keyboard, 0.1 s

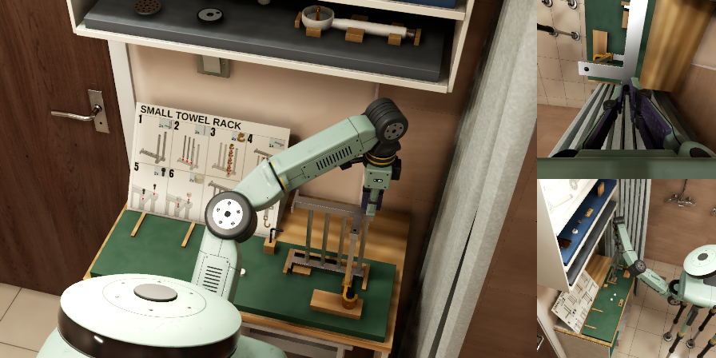R 244 1094 1055, 0 100 0, 12 0 99, 9. Base. Camera 1375, 1 69 72, 100 -1 0

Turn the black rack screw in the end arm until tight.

> e1 x9
